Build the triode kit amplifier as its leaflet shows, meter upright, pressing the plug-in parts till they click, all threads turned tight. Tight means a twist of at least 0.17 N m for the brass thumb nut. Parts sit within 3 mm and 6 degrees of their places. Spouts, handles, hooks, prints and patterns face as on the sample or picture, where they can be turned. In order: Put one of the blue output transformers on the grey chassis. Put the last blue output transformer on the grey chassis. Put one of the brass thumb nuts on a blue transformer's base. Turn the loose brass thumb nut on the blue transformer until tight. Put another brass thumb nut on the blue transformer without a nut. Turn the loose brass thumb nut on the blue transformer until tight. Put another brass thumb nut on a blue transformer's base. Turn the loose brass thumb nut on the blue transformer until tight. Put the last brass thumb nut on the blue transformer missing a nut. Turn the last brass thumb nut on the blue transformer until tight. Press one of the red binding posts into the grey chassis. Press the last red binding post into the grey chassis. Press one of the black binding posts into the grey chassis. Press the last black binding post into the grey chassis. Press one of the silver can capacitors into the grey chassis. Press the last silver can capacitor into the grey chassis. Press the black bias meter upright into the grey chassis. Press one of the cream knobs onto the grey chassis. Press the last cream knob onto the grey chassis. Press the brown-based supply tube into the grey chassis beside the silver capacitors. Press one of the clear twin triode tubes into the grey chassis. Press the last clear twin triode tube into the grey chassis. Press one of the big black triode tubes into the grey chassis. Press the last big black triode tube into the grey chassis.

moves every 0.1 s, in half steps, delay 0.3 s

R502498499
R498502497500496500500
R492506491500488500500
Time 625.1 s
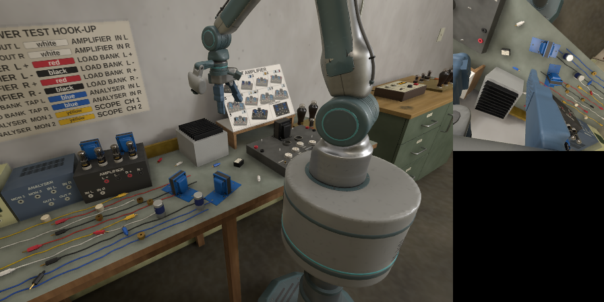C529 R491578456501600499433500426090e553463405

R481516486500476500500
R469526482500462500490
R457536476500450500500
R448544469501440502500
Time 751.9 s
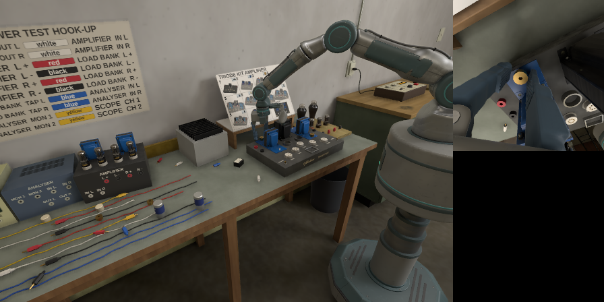C529 R541641518507600500600493501032e605520483

R495498503500424500500
R497496502500450500480
R497496499501478502500
hold
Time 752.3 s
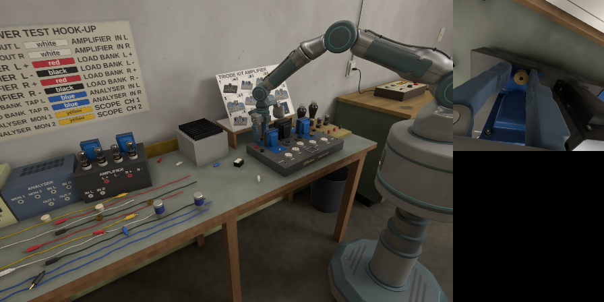C529 R540641520506600504579493561032e605520482

hold
hold
hold
hold
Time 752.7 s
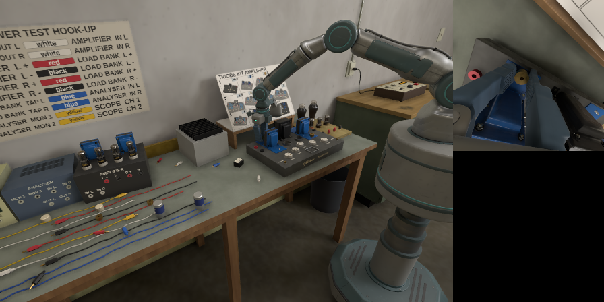C529 R540641520505600505568493573024e605520482

hold
R502496496500526500500
R504496495500552500500
R504496492498580501500
R505496489498598501500
R502496489500608500500
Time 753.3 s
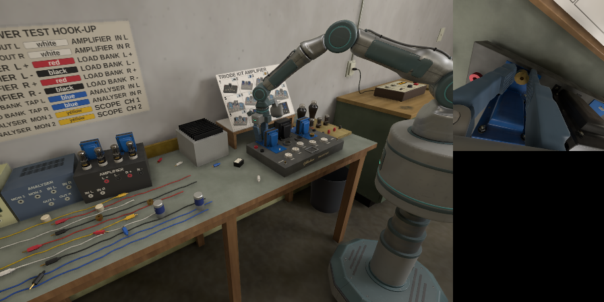C529 R540641519506600505577493564024e605520482

R502496489500610500500
R498496489499610503500
R496496491499610503500
R494496492498612501500
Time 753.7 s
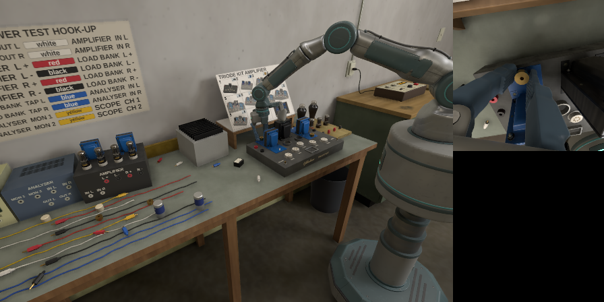C529 R541641517508600500600492499024e605520482

R493496493498612501500
R492496496498610501500
R492496498498610501500
R492496498499610503500
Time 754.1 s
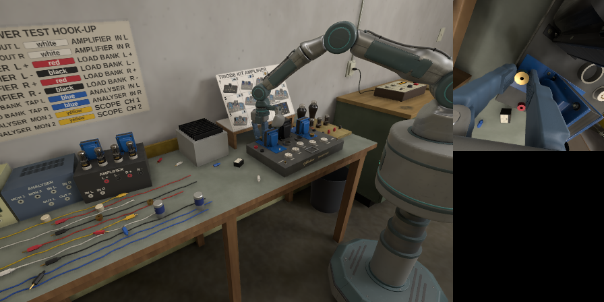C529 R540641515505600495568493427024e605521483

R491496501499610503500
R492496503498610501500
R494496506498610501500
R496496508499608503500
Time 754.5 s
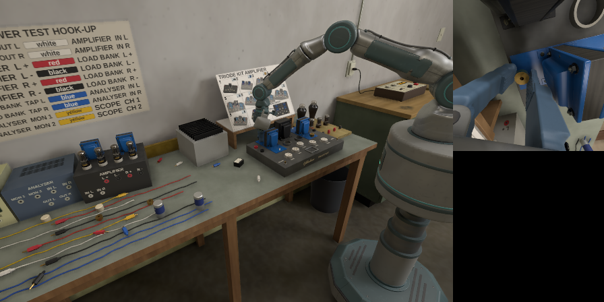C529 R537641514500600493495493400024e606520483

R497496509499604503500
R498496508499586503500
R502496506499564503510
R502496503499536503508
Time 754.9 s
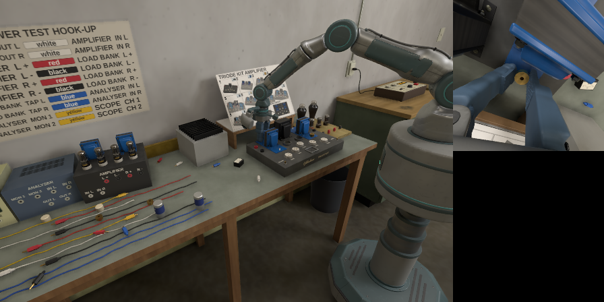C529 R535641515495600496425494434024e606519483

hold
hold
R506496501498494501500
R503496498500476500500
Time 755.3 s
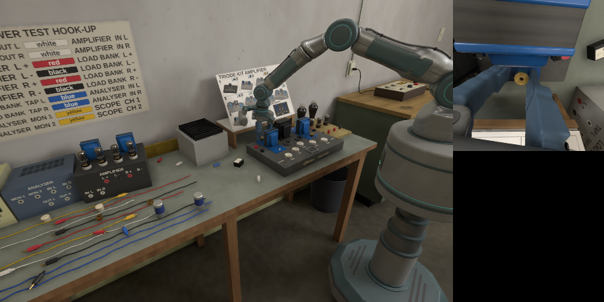C529 R534641516494600498405493469032e606518483

R503496493500452500500
R505496489500422500500
R511498491500402500500
R513498491500394500500
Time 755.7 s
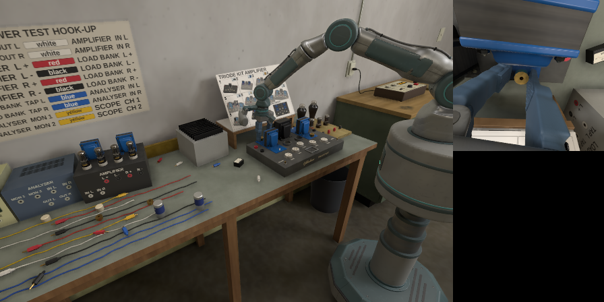C529 R534641516494600497412493453032e606519483

R514498493500392500500
R517498496502392499500
R518498498502392499500
R517498501499392498500
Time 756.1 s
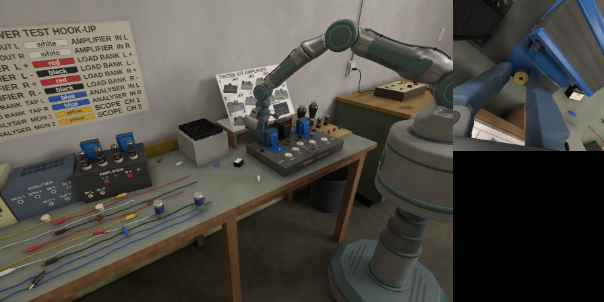C529 R536641514497600494459493409032e606519483

R515498504499394498500
R514498507502394499500
R513496508502392499500
R511496509500392500500
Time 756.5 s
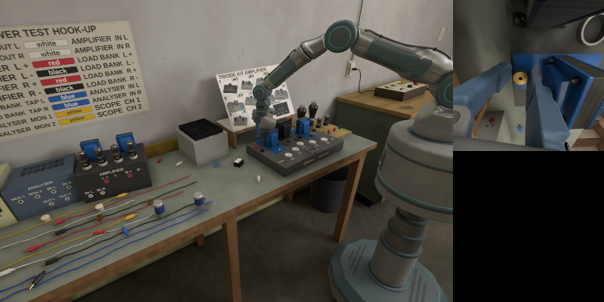C529 R539641514503600493537493408032e606520483

R508496512500392500500
R506496513502394499500
R504496514502394499500
R502498513500392500500
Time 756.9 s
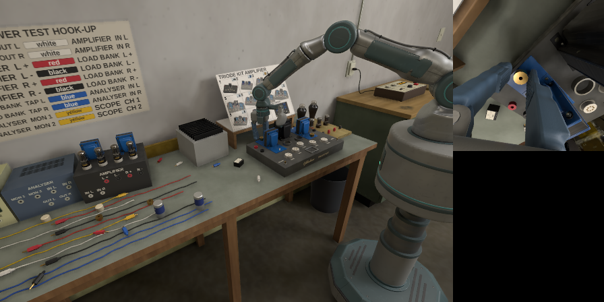C529 R541641516506600497592493463032e605520483

R499498513500396500500
R496496508503414501500
R494496502503436501480
R494496499500466500500
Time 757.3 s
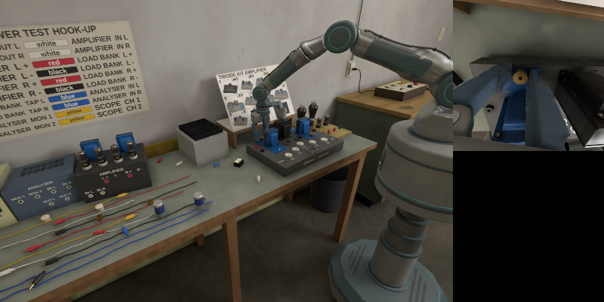C529 R541641519507600502591493540032e605520483

R500498500
hold
R503498501501504502500
R503498498501524502500
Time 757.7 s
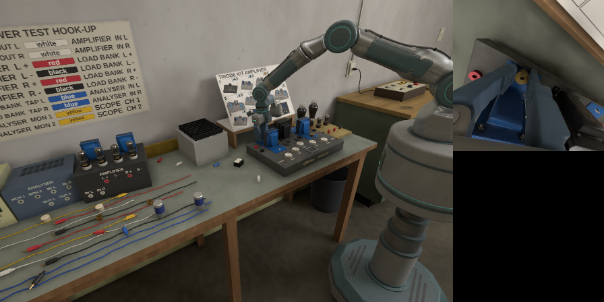C529 R540641520506600505569493572023e605520482

R505498497500548500500
R506498494500576500500
R506498491500598500500
R505498489498606501500
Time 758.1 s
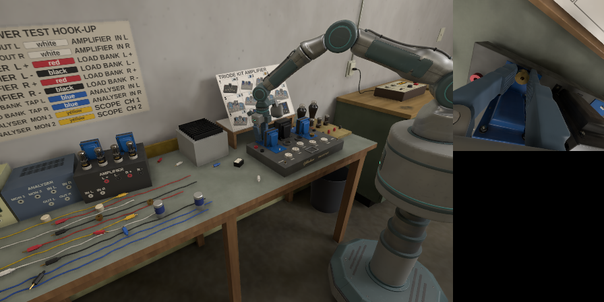C529 R540641519506600504577493563022e605520482

R502498489498608501500
R501498490498608501500
R499498491500608500500
R497498492500608500500
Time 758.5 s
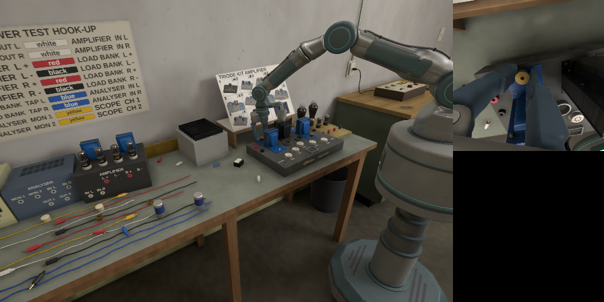C529 R540641517507600500600493498022e605520482

R496498493498608501500
R494498494498608501500
R493498497498610501500
R492498498499608503500
